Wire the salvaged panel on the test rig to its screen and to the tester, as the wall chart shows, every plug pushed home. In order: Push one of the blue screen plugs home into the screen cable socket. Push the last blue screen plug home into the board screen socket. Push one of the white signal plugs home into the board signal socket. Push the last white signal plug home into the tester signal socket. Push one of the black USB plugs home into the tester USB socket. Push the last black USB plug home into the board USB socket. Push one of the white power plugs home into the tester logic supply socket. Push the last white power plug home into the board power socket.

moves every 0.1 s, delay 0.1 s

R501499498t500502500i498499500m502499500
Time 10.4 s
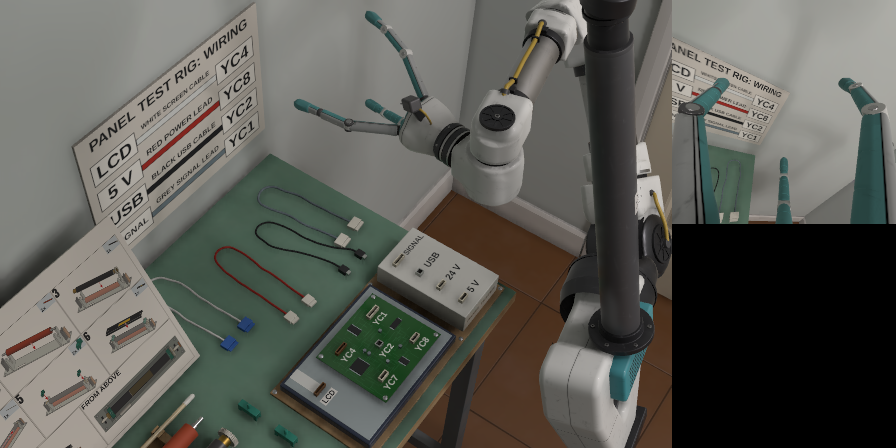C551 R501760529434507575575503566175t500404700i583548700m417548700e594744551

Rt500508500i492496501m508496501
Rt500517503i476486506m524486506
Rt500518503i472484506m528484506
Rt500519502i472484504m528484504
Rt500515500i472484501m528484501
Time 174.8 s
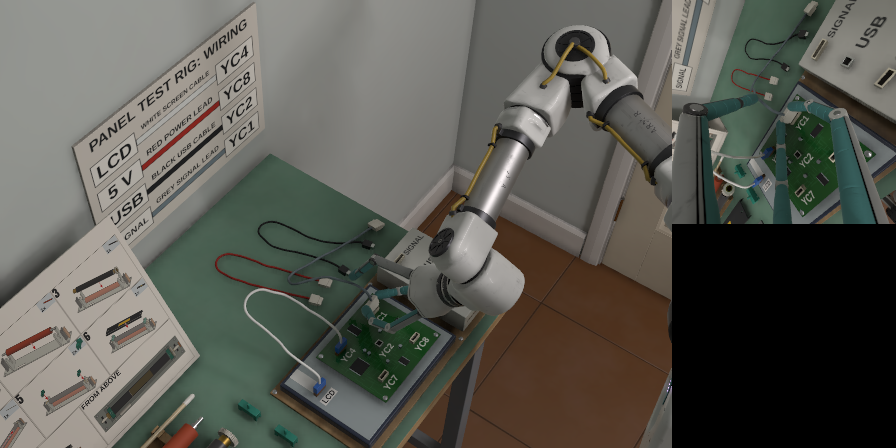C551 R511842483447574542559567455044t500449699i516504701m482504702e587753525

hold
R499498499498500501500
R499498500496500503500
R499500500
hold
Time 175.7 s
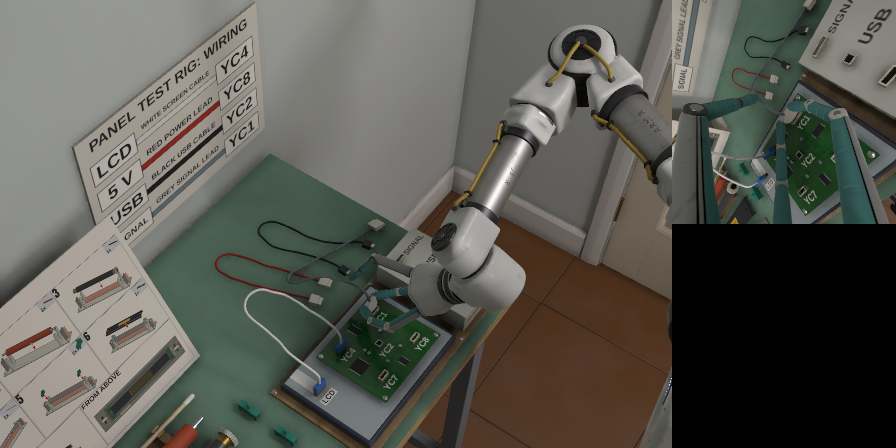C551 R511843483445574539557567453044t500449699i516504701m482504702e590754526

R501500498
hold
R500500497
R500501497
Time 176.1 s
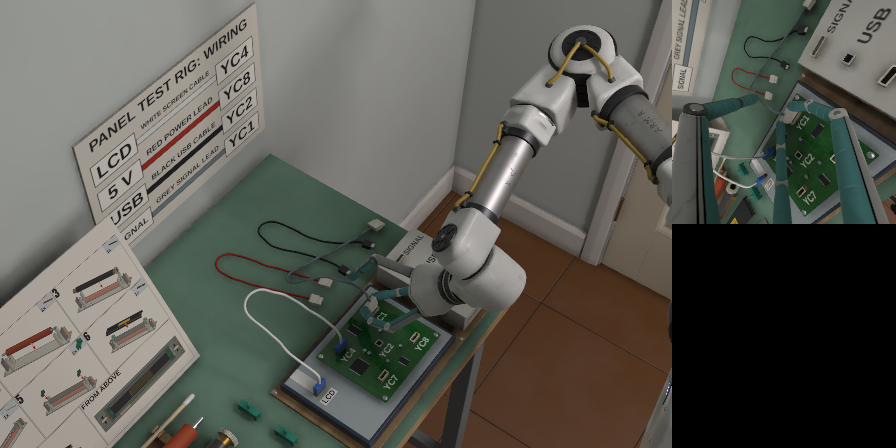C551 R511843483445574539557567453044t500449699i516503701m482504702e590755526

R501501497
hold
R502501498
hold
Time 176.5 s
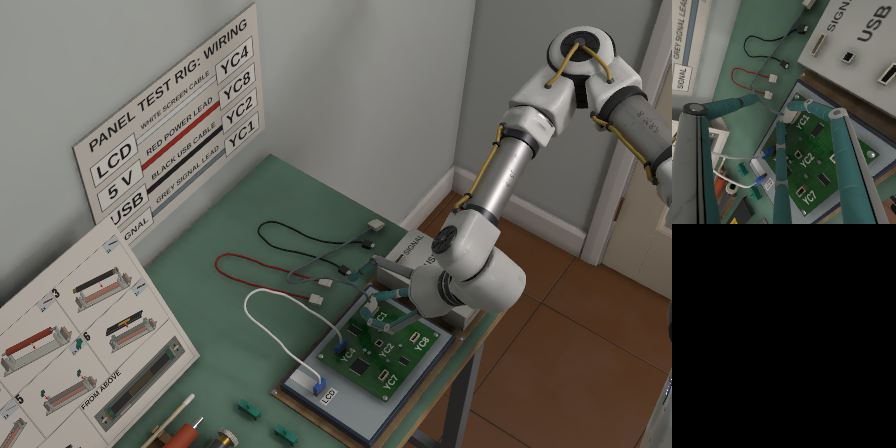C551 R511843483445574539557567453044t500449699i516503701m483504702e590755526

R503501498
hold
R503501497
hold
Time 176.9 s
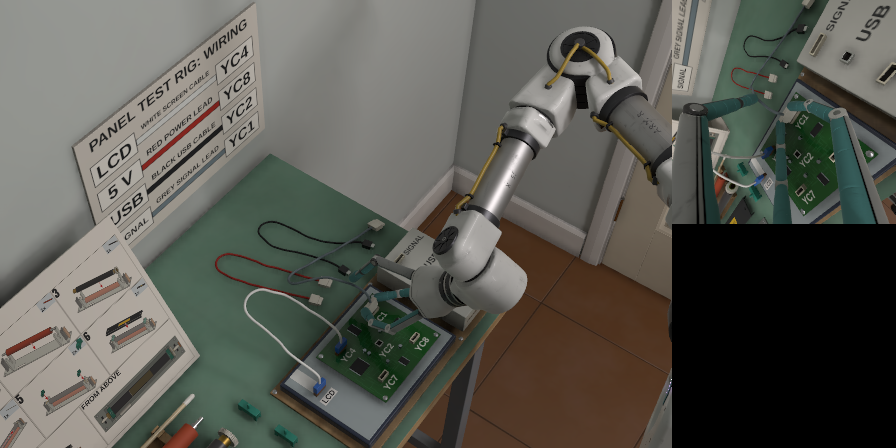C551 R511844482445574539557567453044t500449699i516503701m482503702e590755526

R502501497
R502501497
hold
R502502497
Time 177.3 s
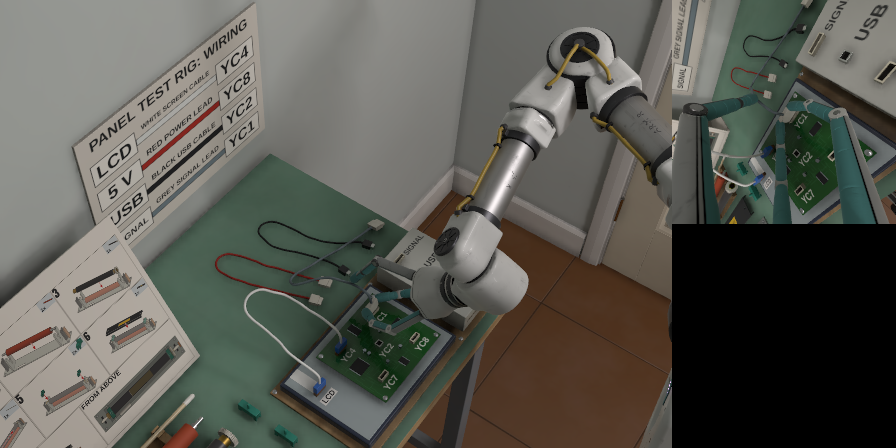C551 R512844482445574539557567453044t500449699i516502701m482503702e590755526

R502501498
R502501498
hold
hold
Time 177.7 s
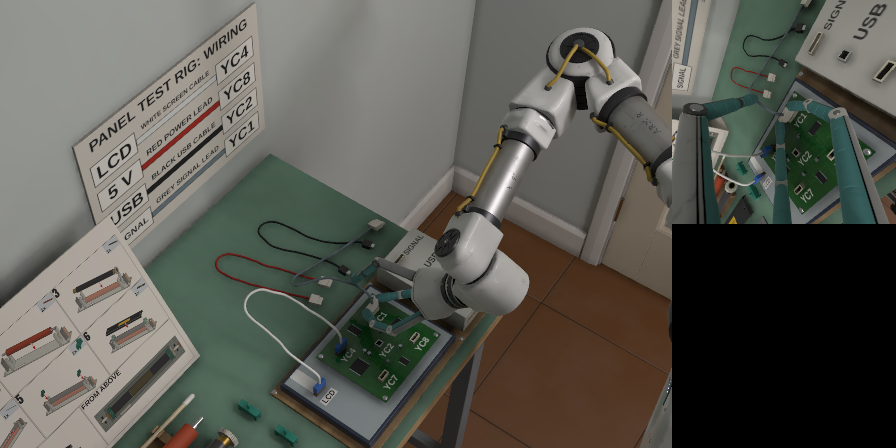C551 R512844482445574539557568453044t500449699i516502701m482503702e590755526

R501501499496500495500
R500500500493500490500
R499499501489500485500
R498498501488500484500e512485505
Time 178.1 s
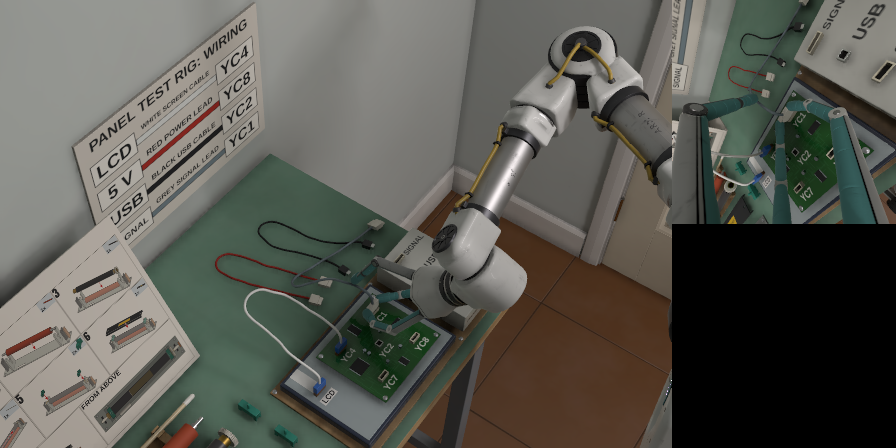C551 R512844482449578536560563450044t500449699i516501701m482502701e592754526

R497498501487500483500
R497498501487500483500
R496499502487500483500
R496499502487500483500
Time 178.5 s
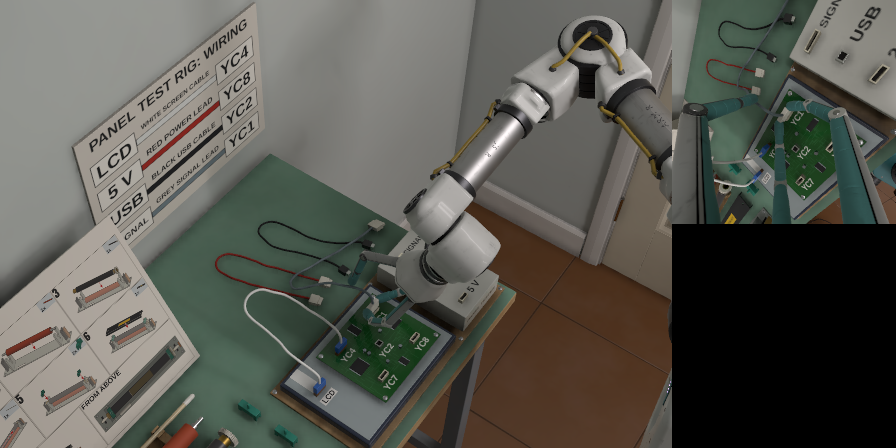C551 R512844482464590525569544443044t500449699i516501701m482501701e593750527

R496499502487500483500
R496500502487500483500
R496500501487500483500
R497500501488500484500
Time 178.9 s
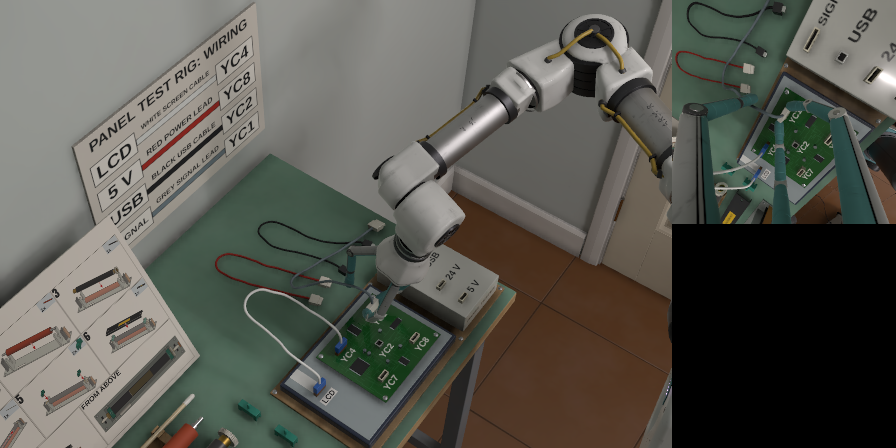C551 R511844482480597512575523438044t500449699i516501700m482501701e592751527

R498501500491500488500
hold
hold
hold
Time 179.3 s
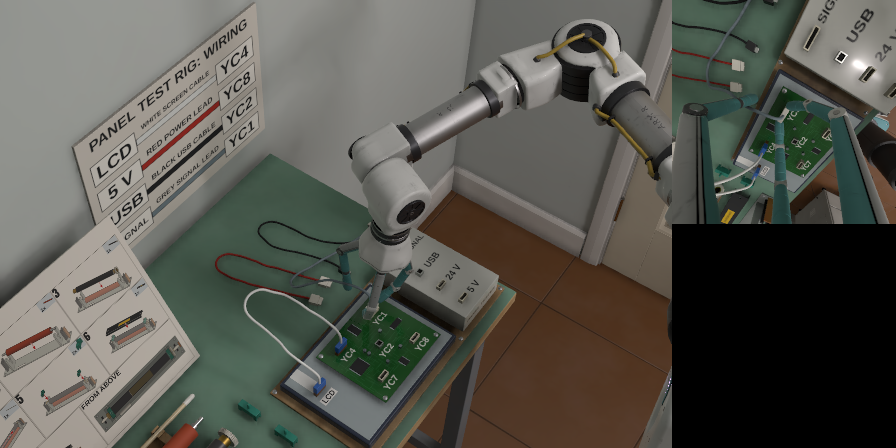C551 R511844483492600503577508437044t500449699i516501700m482501701e590752526

hold
hold
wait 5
R503502497
hold
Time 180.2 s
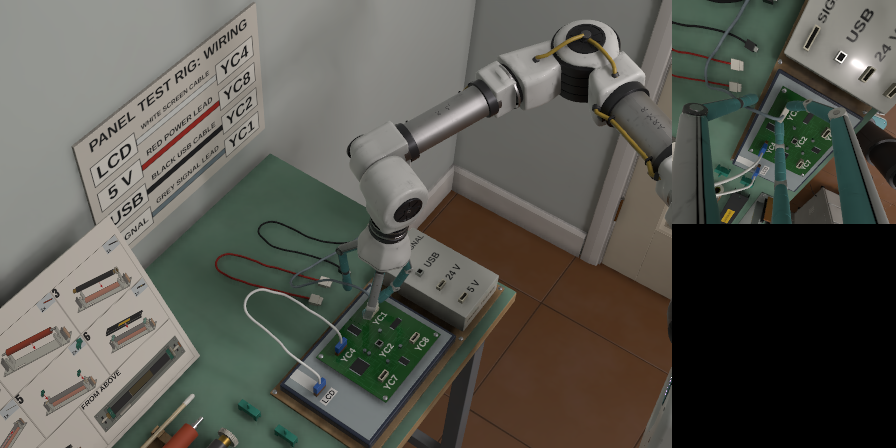C551 R511844483492600503577508437044t500449699i516501700m482501701e590752526

R504503497
R503503497
hold
hold
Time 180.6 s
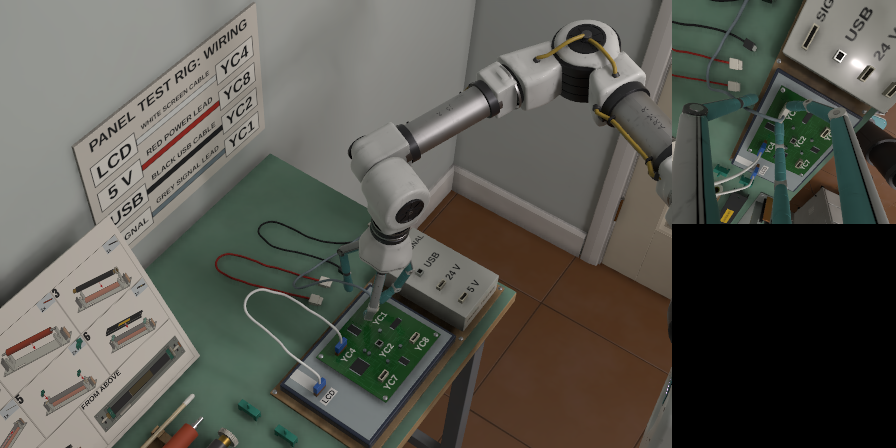C551 R512844482492600503577508437044t500449699i516501700m482501701e590752526

hold
hold
hold
hold
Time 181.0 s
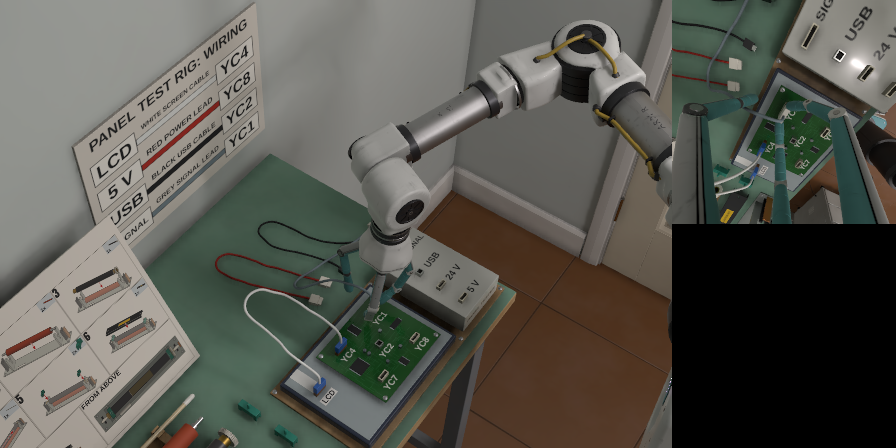C551 R512845482492600503577508437044t500449699i516501700m482501701e590752526

hold
hold
R501502499498500499500
R500502500496500497500
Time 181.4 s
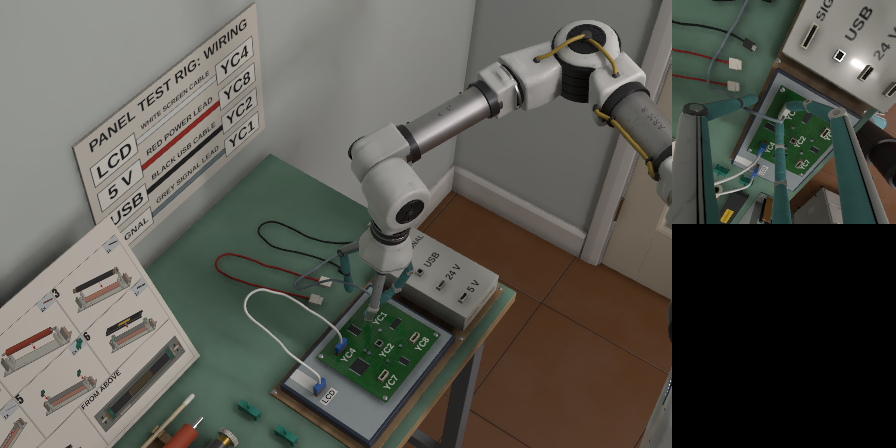C551 R512845482492600503577508437044t500449699i516501700m482501701e590752526

R499502501495500496500
R498502501495500496500
R499502500496500497500
hold
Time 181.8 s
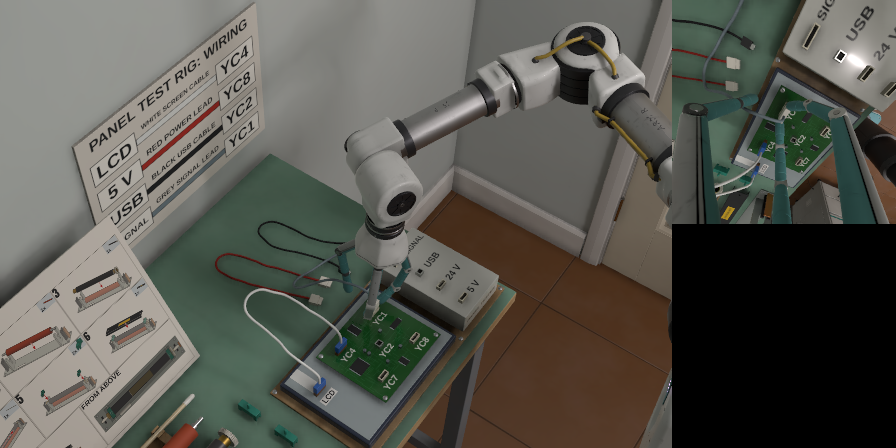C551 R511845482496600498577502436044t500449699i516502701m482502701e590753526

hold
hold
hold
hold
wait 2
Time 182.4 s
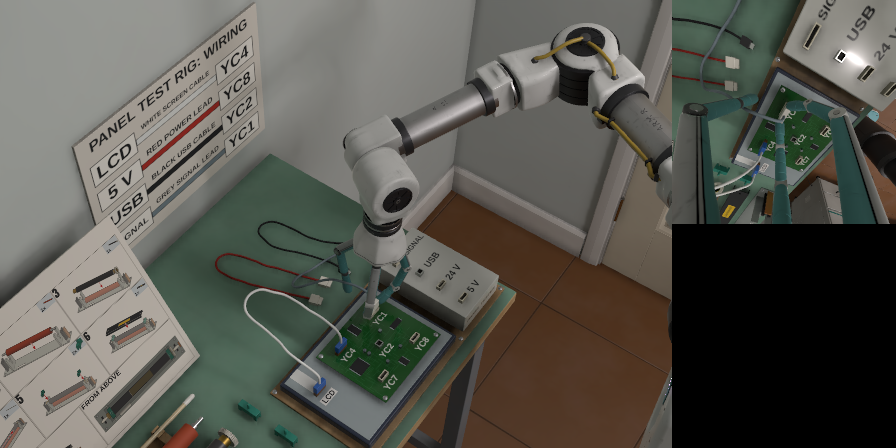C551 R511845482496600496577501436044t500449699i516502701m482502701e590754526

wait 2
Ri476496491m524496491
Ri474496490m526496491
hold
Ri474499492m526499492
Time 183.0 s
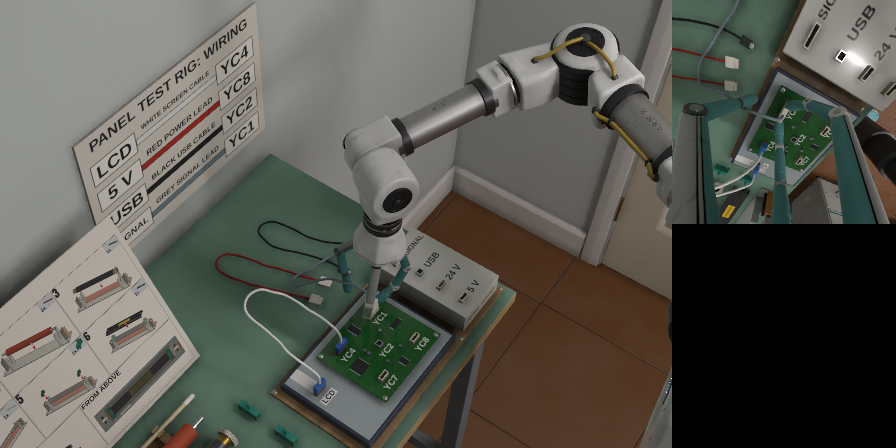C551 R511845482496600496577501436044t500449699i516499699m483500700e590754526

hold
hold
hold
hold
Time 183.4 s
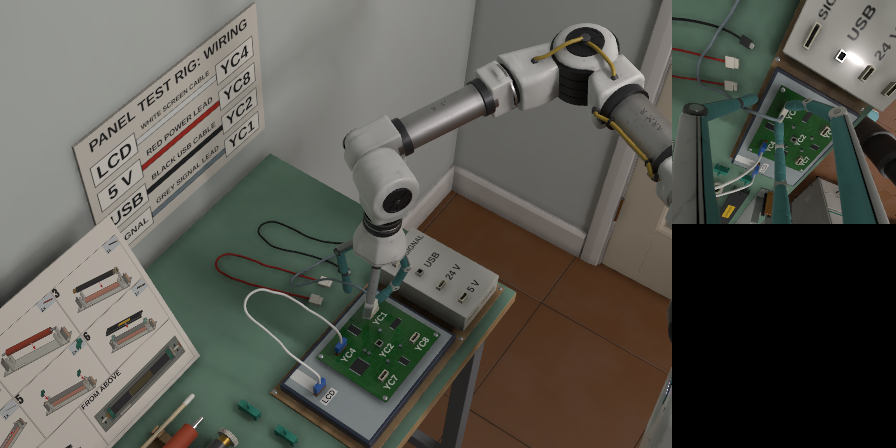C551 R511845482496600496577501436044t500449699i516500699m483500700e590754526

hold
R502501498
R502501497
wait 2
R502501498
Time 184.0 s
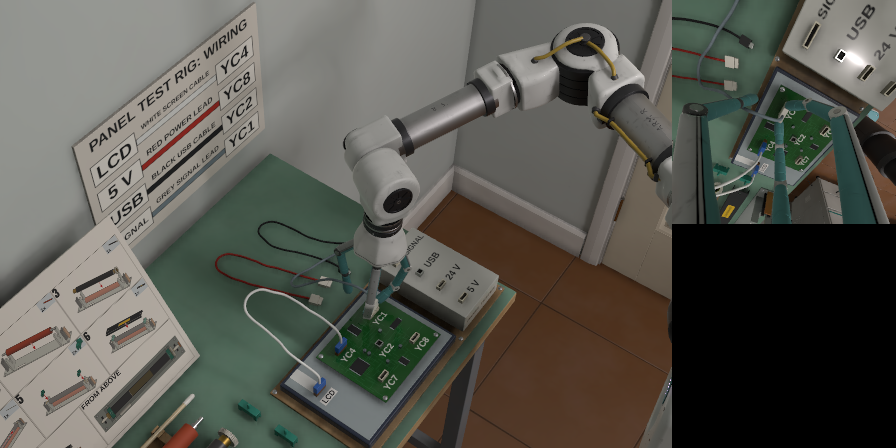C551 R511845482496600496577501436044t500449699i516499699m483500700e590754526

hold
hold
R502501498
hold
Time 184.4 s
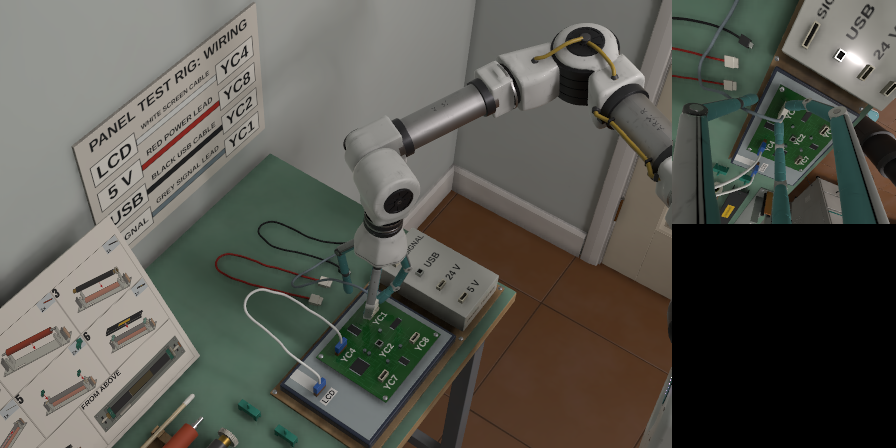C551 R511845482496600496577501436044t500449699i516499699m483500700e590754526

hold
R502504498
R502507498
R503509498
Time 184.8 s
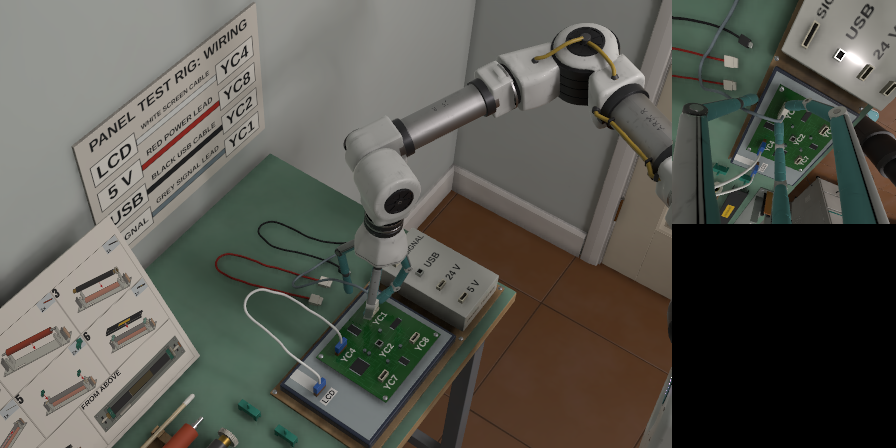C551 R512845482496600496577501436044t500449699i516499699m483500700e590754526

R502511499
R502510499
hold
hold
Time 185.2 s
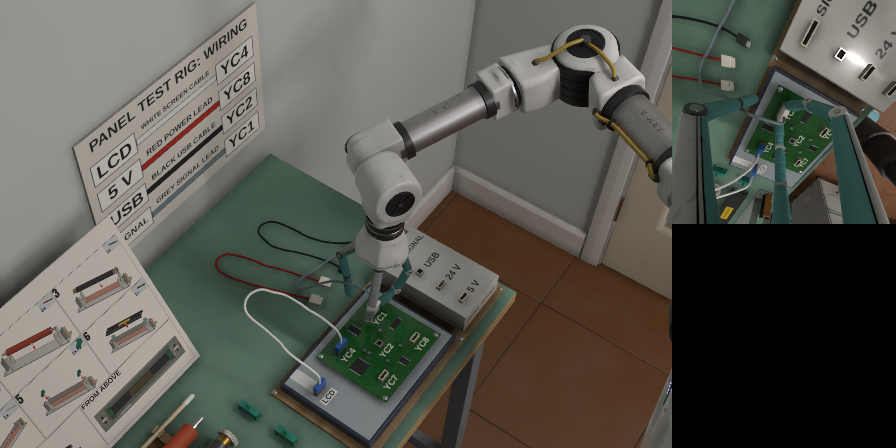C551 R512846482496600496577501436043t500449699i516499699m483501700e591755526

hold
R501504499
R501502499
hold
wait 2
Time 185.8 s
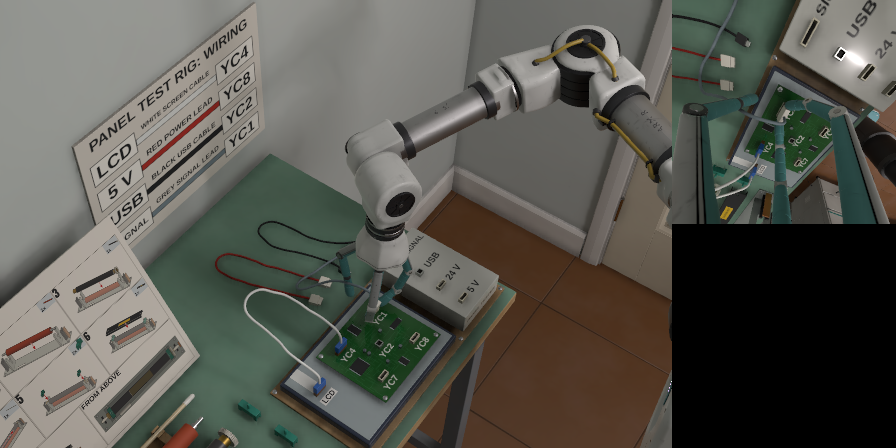C551 R512846482496600496577501436044t500449699i516499699m483501700e591755526

hold
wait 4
R499503501498500496500
R497502502496500493500
R496502503494500491500e489504495
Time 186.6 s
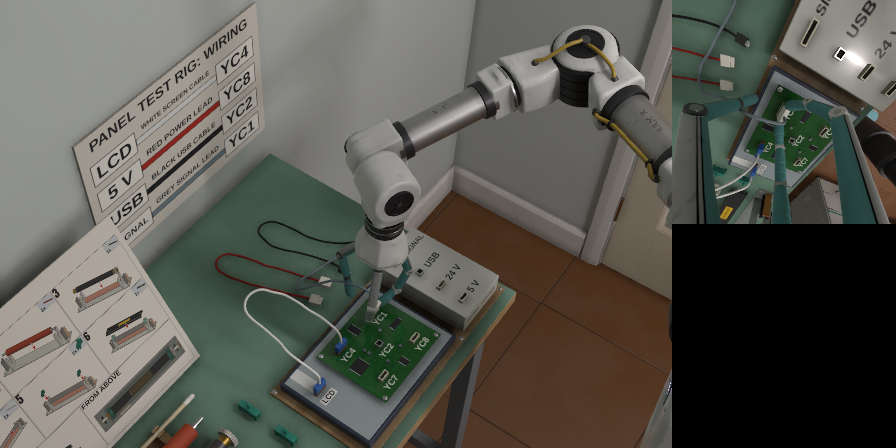C551 R512846482499600495577498436044t500449699i516500699m483501700e590755526

R496502503493500490500
hold
hold
hold
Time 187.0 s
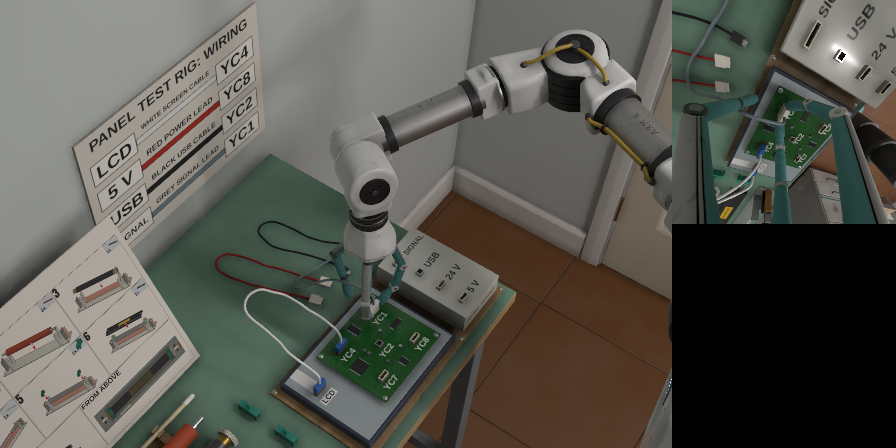C551 R511846482507599488576487437044t500449699i516500699m483502700e587755524

hold
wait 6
R500505499
R500507499
R500510499
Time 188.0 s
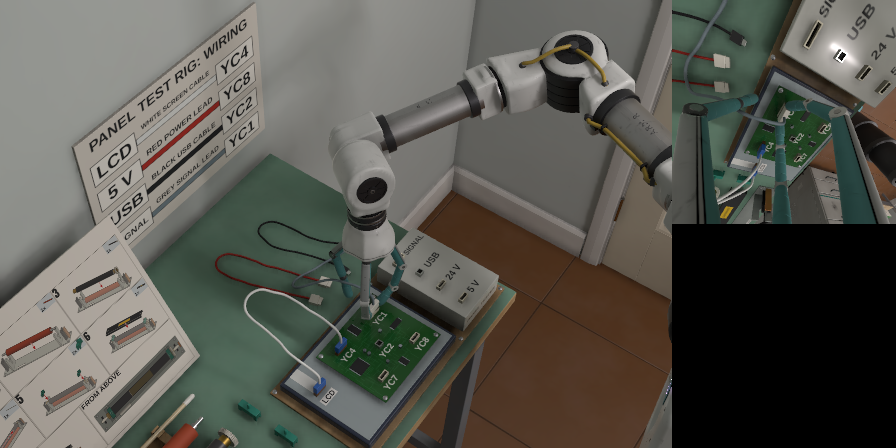C551 R511846482507599488576487437044t500449699i516500699m483502700e586756524

R500511499
R500511499
hold
hold
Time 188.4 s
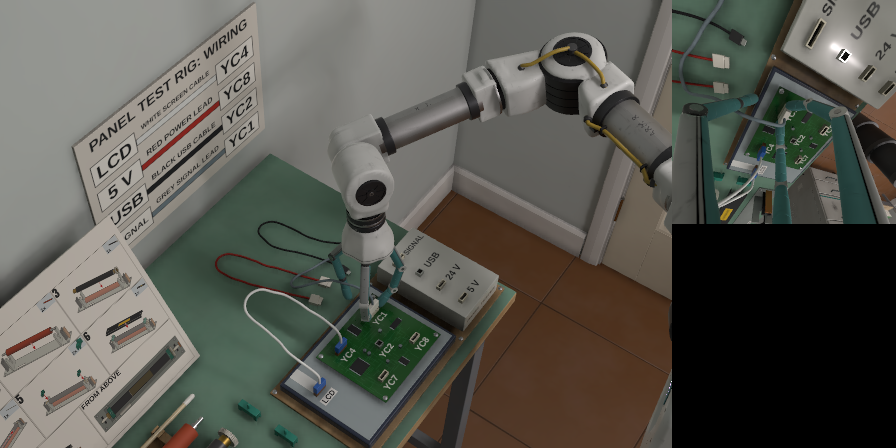C551 R511847482507599488576487437044t500449699i516500699m483502700e586756524

hold
R501504500
R501502499
hold
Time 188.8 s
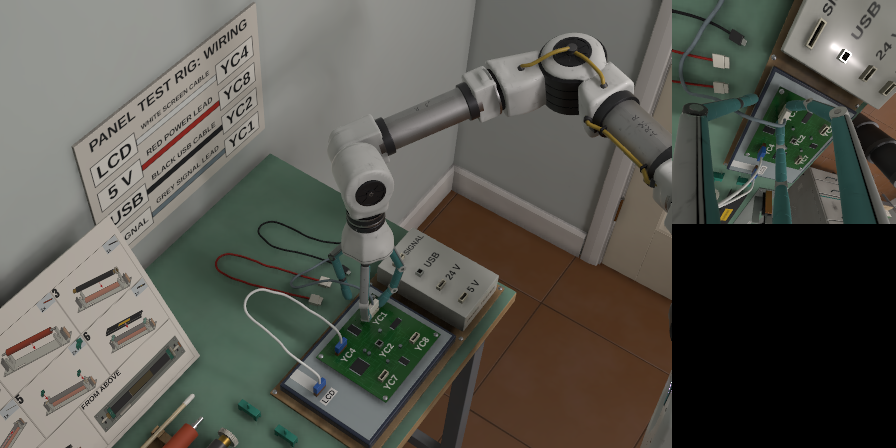C551 R511847482507599488576487437044t500449699i516501699m483502700e586756524

R501502499
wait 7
R500500499
R500499499
hold
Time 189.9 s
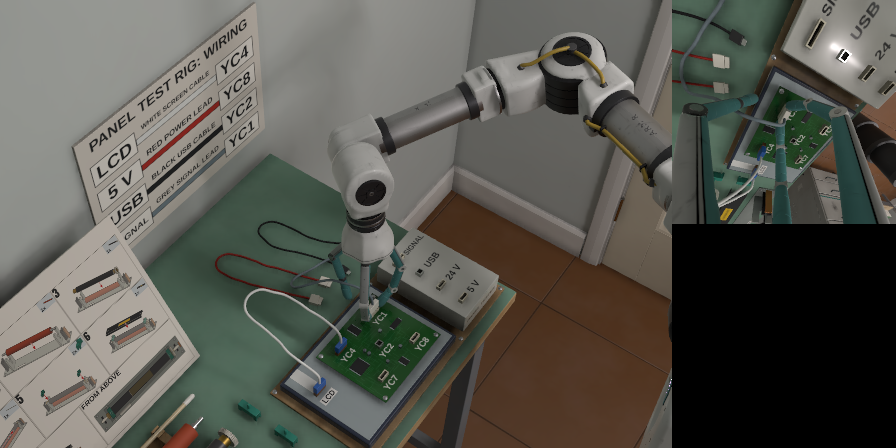C551 R511847482507599488576487437044t500449699i516501700m483502700e586756524

R500499499
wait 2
Ri513507500m491505500
Ri515509499m485508500
Rm484509499
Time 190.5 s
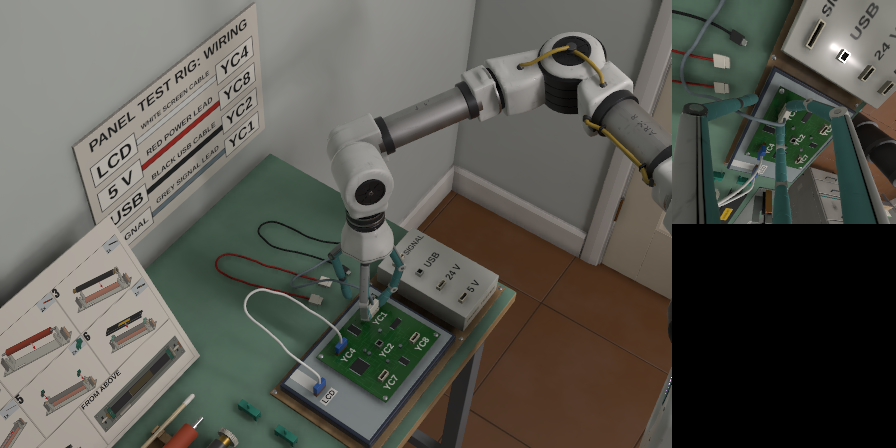C551 R511847483507599488576487437047t500449699i519503699m481504700e586756524

Ri507506500m492506500
Ri496502501m505502500
Ri492501501m509500500
Ri492501500m508500500
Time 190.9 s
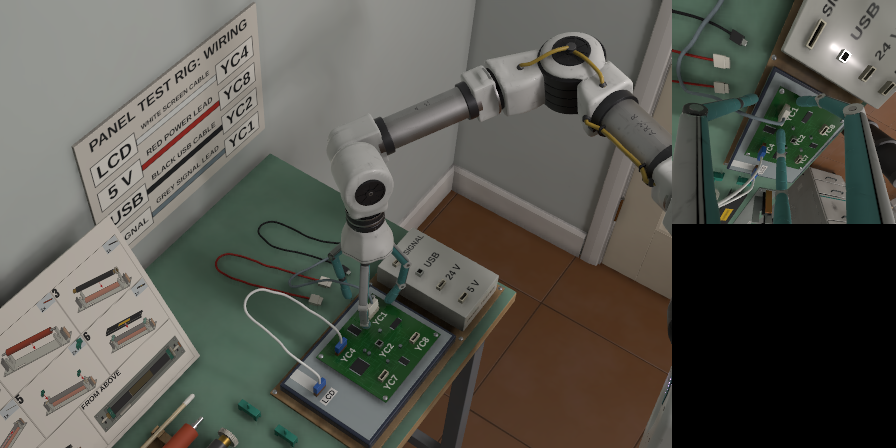C551 R511847483507599488576487437062t500449699i528511699m472512700e586756524

hold
Ri498501500m502500500
hold
Rm501500500
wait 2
R500496499503499502500
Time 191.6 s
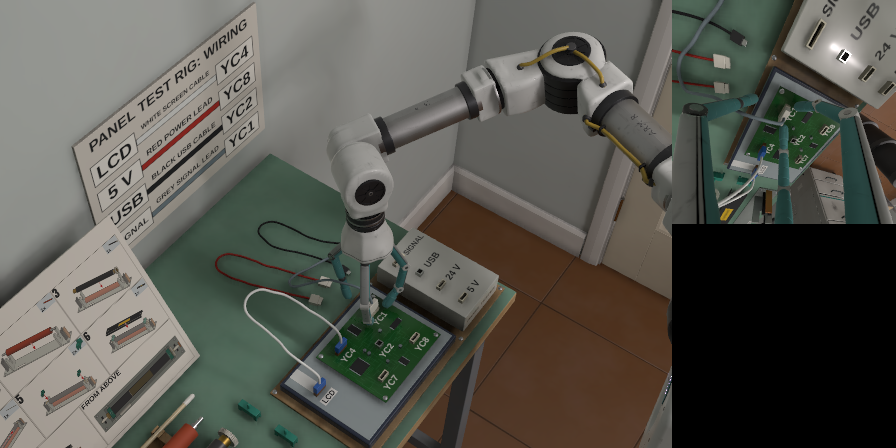C551 R511847483507599488576487437054t500449699i522512700m479512700e586756524

R499493499506499505500
R498491499508498507500
R498490499510498508500
R497490499510498508500
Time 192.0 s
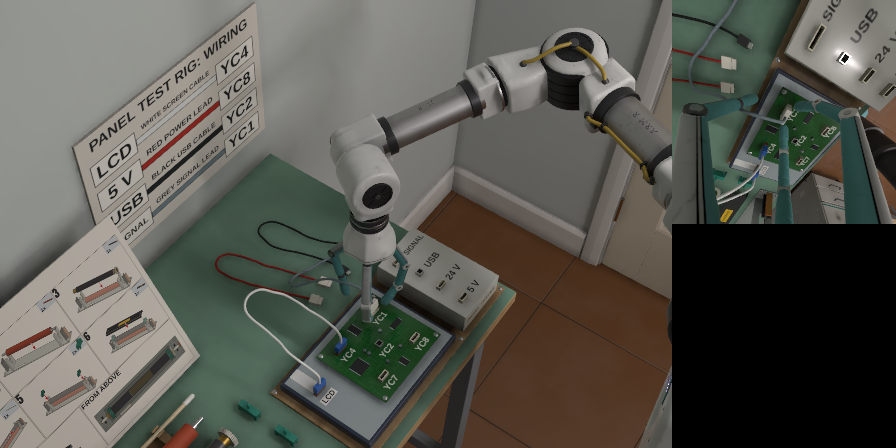C551 R510845483502600495578496437054t500449699i522512700m479512700e587754524

R497490500510499508500
R498493499507499506500
hold
hold
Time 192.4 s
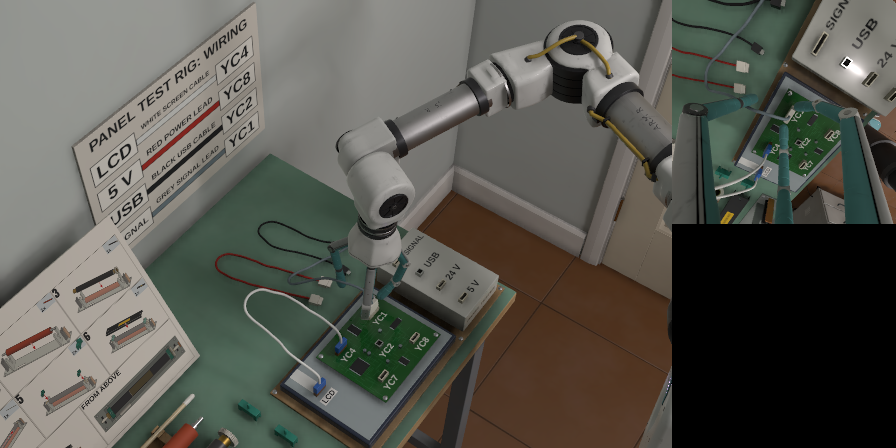C551 R509843484495600504579507439054t500449699i522512700m479512700e587751525

hold
hold
hold
hold
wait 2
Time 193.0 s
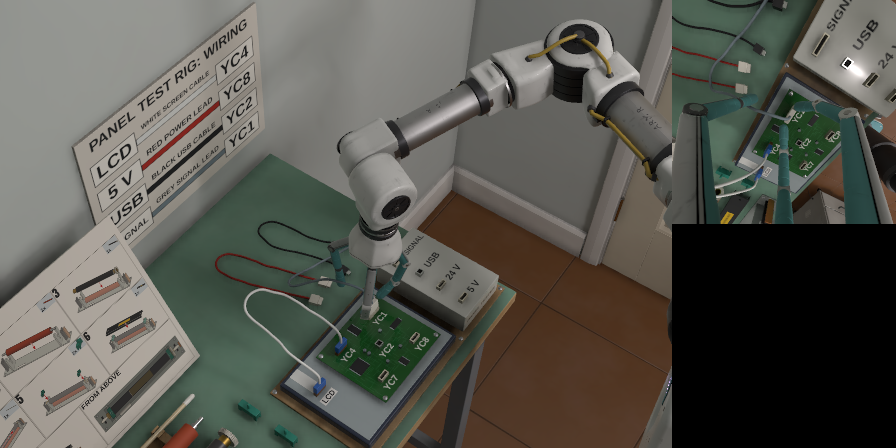C551 R509843484494600504579507439054t500449699i522512700m479512700e587751525

hold
hold
R501498499
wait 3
Ri490494500m510495500
Ri485492500m516491500
Ri486492500
Ri483492499m518492498
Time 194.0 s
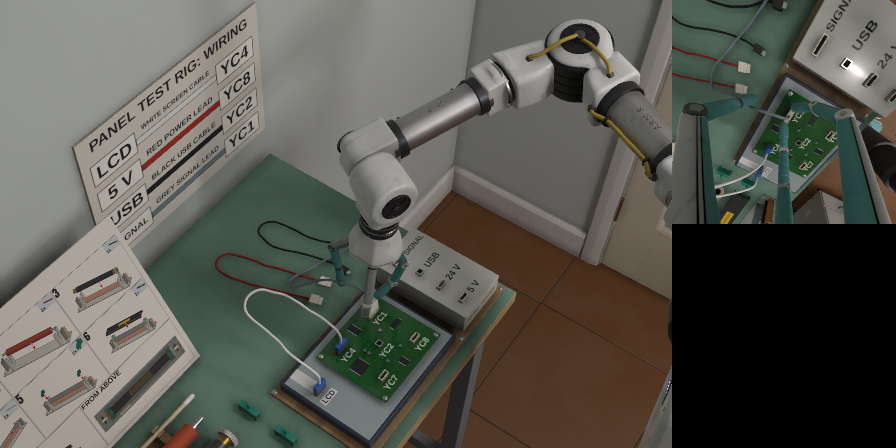C551 R509843484494600504579507439045t500449699i516507701m484507702e587750525

Ri479495497m522493495
Ri478497496m521496495
Ri476499494m517500496
Ri476498493m516502496
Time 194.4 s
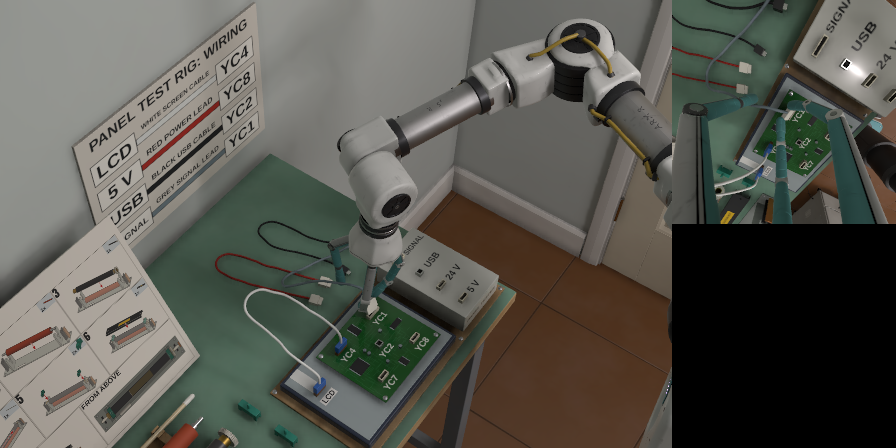C551 R509842484494600505579507439042t500449699i517503704m487501702e587750525

Rm516502497
hold
hold
R502501495503500501500
R503501493506500502500
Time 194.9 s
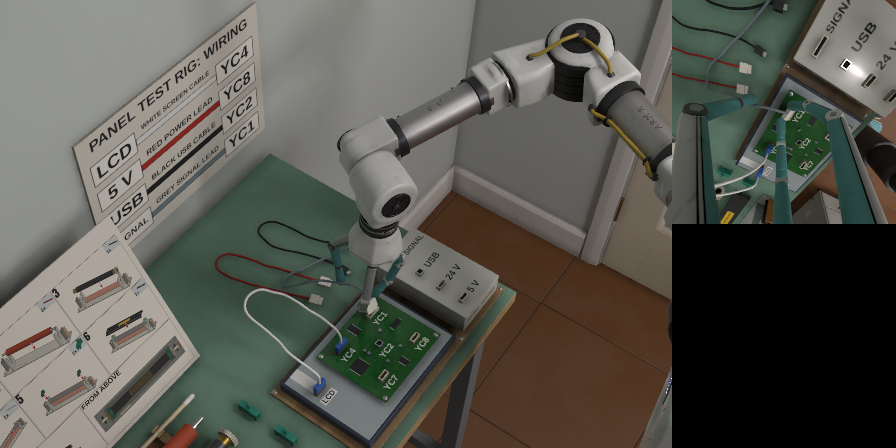C551 R509842484494600505579508439042t500449699i516503704m486502703e587750525

R504501491509500503500
R505501490510500503500
R505500490511500503500
R504500491510500502500
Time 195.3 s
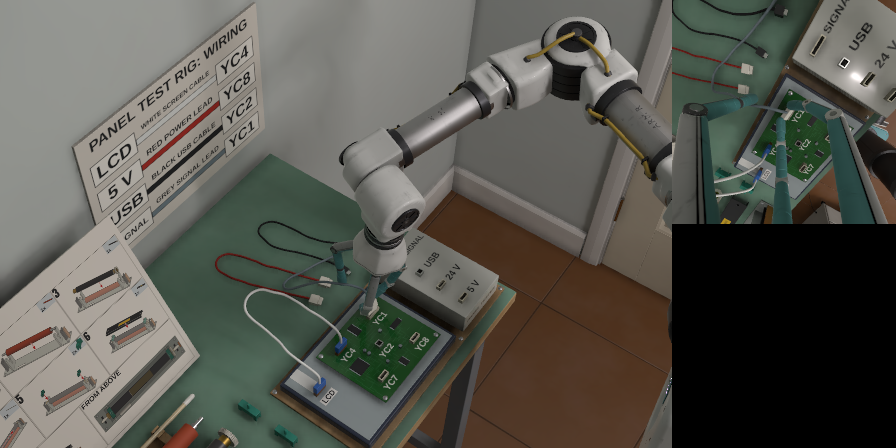C551 R509842483491598515578516440042t500449699i517502704m486502703e584748523

R503500492507500502500
hold
R502501496
hold
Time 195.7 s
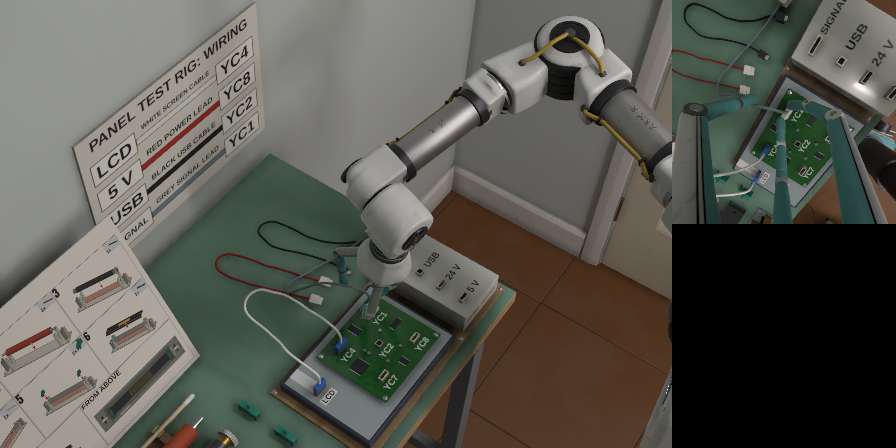C551 R510842482489597521578521441042t500449699i517502704m486502703e582747522

hold
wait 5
R502501496502500499500
R502501495504500499500
R502501493506500499500e488494493
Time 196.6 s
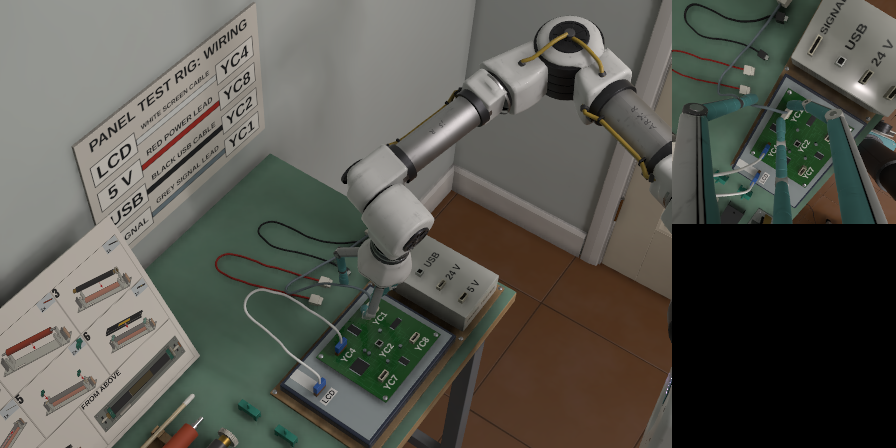C551 R510842482490597522578522441042t500449699i517502704m486502703e581746521

R502501493507500499500
R503501494
hold
R502501497
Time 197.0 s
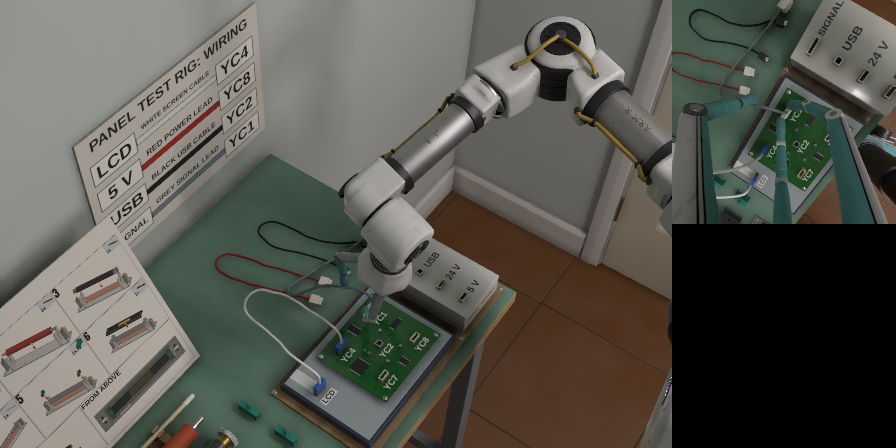C551 R510842481491595529578525443042t500449699i517502704m486502703e577744519

hold
hold
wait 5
R501503498
R501505498
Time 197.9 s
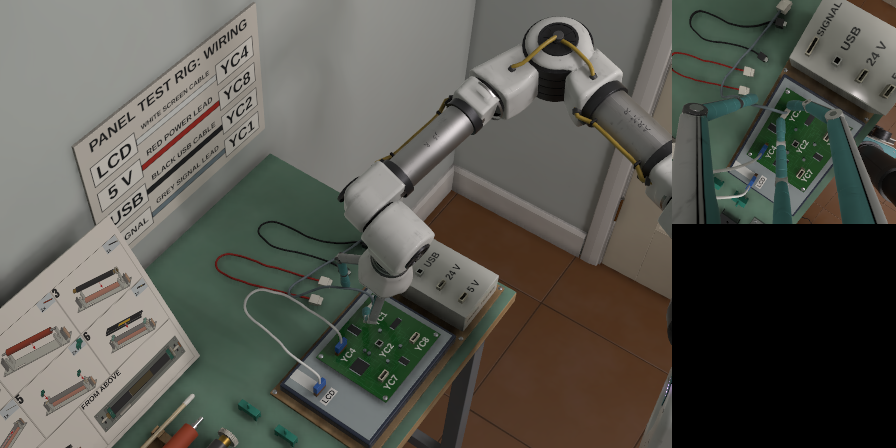C551 R510842481491595529578525443042t500449699i516502704m486502703e577744519

R500507498
R500509499
hold
hold
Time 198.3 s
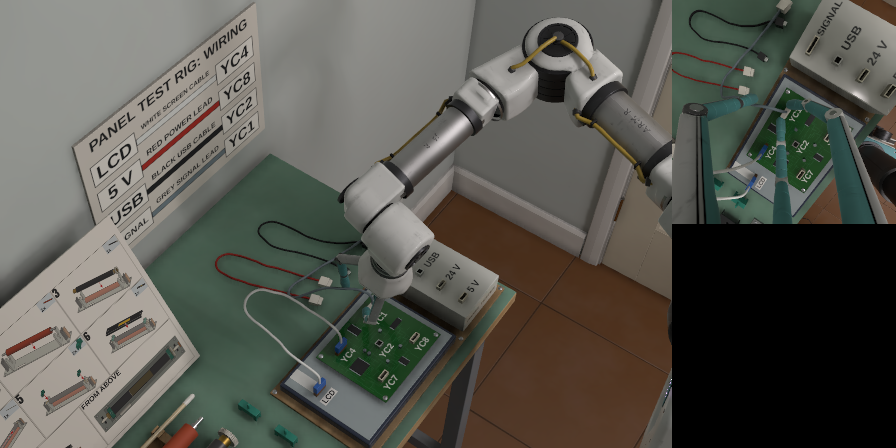C551 R510843481491595529578525443042t500449699i518501704m488501702e577745519

hold
hold
hold
hold
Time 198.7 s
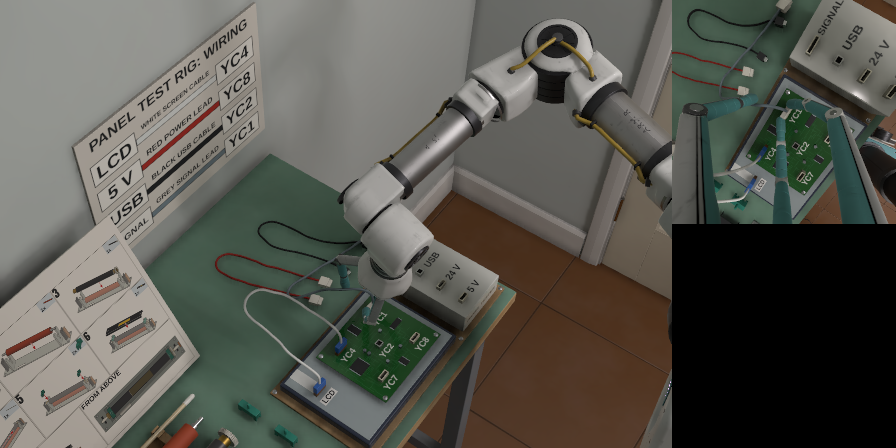C551 R510843481491595529578525443042t500449699i518501704m488501702e577745519

R501502497
R501501497
hold
hold
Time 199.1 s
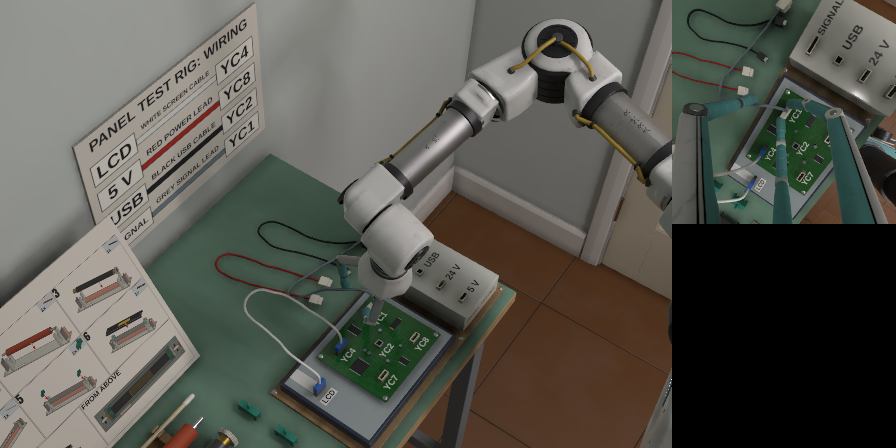C551 R510843481491595529578525443042t500449699i518501704m488501702e577745519

hold
hold
hold
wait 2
R500501496502500498500
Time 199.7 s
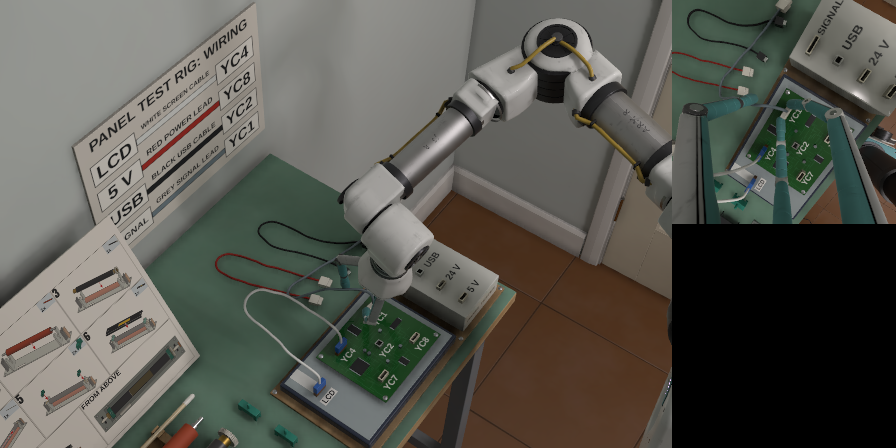C551 R510843481491595529578525443042t500449699i518501704m487501702e577745519

R499501494504500497500
R498501493505500495500
R498501492506500495500
hold
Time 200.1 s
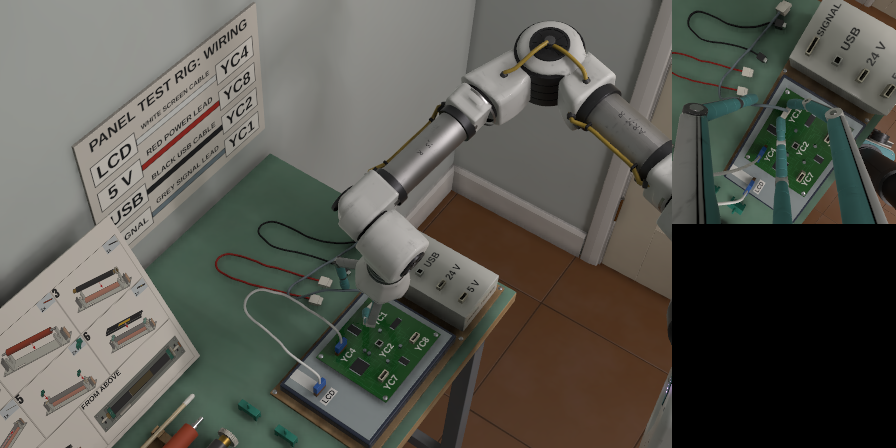C551 R510843481495594533579524444042t500449699i519501704m489501702e572745516

hold
hold
hold
Ri506503500m489506500
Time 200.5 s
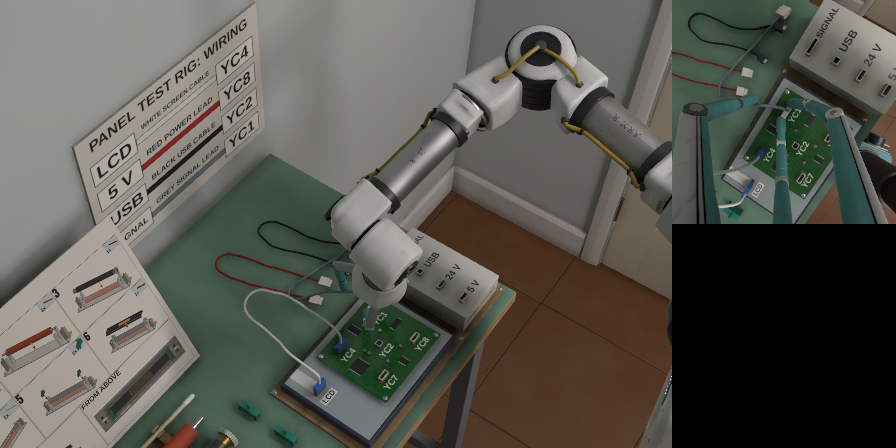C551 R510843481496593536579525444042t500449699i519501704m489501702e570745514

Ri509505500m485509500
R500500497i512507500m485508499
Ri512508501m491504500
Ri505505501m501499501
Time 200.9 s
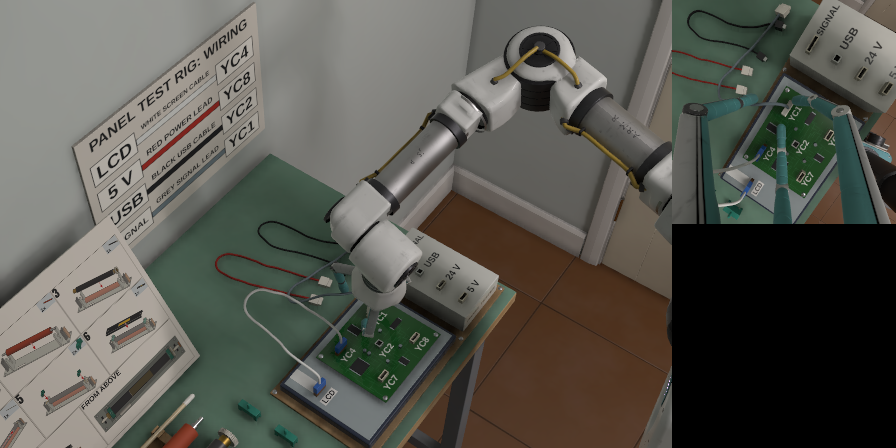C551 R510843480496593535580524445061t500449699i531508704m475509701e570745514

Ri495502498m504500500
Ri490501496m505501498
Ri490501496m502503498
Rm500503498
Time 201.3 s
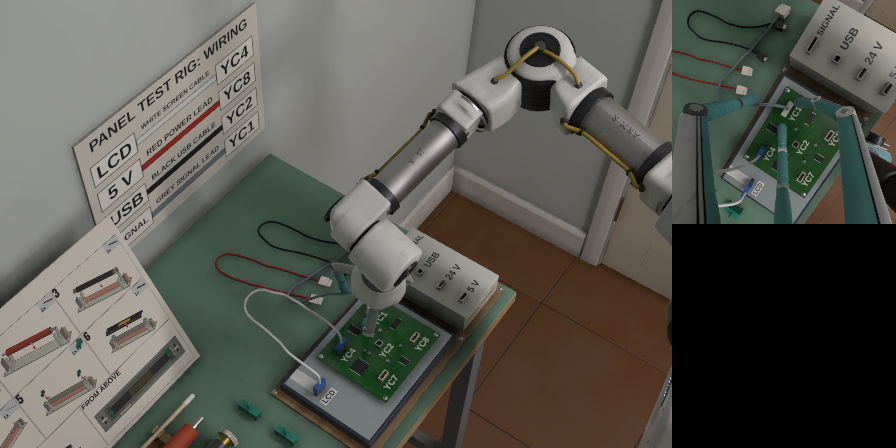C551 R510843480496594535580524444054t500449699i523510701m479510700e570745514

Ri498502499m500502499
hold
Ri500501499
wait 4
R500500499
hold
hold
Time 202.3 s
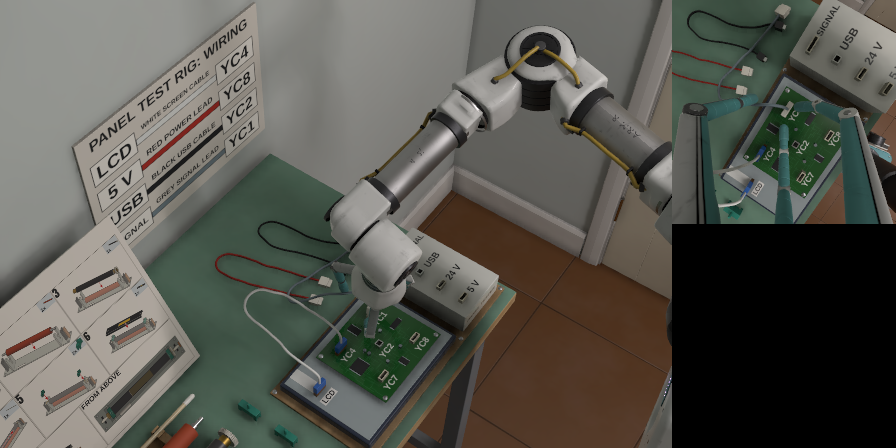C551 R510843480496594535580524444054t500449699i521512700m479512700e570745514

hold
R501497498
R501495499
R501493501496500501500
